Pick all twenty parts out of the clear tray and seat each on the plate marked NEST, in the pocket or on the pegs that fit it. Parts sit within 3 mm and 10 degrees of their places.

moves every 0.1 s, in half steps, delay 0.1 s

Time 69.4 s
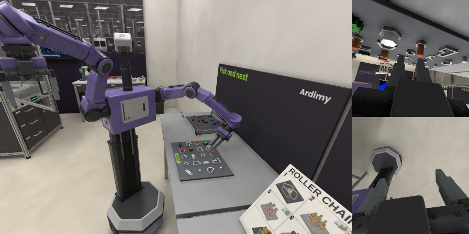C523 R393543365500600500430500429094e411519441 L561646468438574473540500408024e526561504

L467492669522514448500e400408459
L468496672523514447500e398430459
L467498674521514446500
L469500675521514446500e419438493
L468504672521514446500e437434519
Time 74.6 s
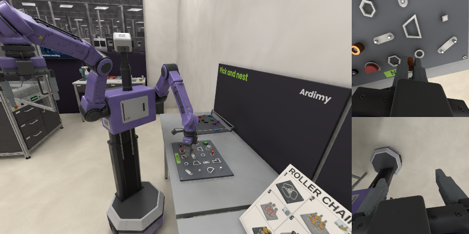C523 R392543365500600500430500429094e411519441 L520647440500600501465501406013e491534495

Le511512494
L498504495
hold
hold
L500500500
L500508500
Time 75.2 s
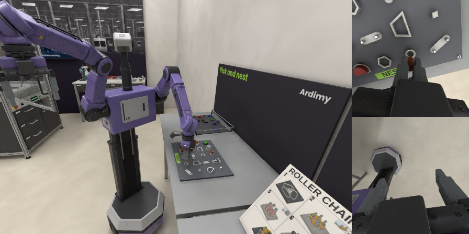C523 R392543366500600500430500429094e411519441 L518649436500600500464500407013e494537493

L500520500
L500530500
L501534498
L501530498
L500526500
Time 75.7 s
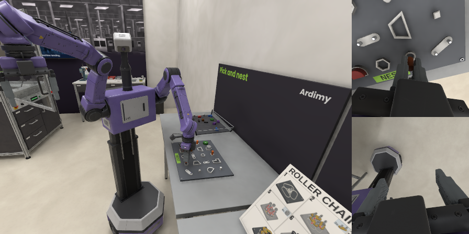C523 R392543366500600500430500429094e411519441 L518653436500600500464500407013e495539491

L500518500
hold
hold
hold
L500502500500500500511
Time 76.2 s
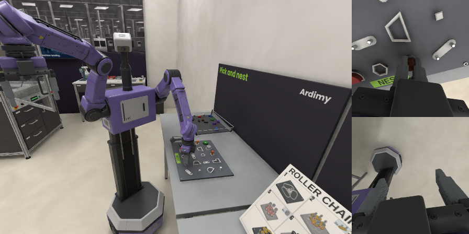C523 R392543366500600500430500429094e411519441 L519656436500600500464500407013e495541490

hold
hold
hold
L499496502
L499480502
L502460505
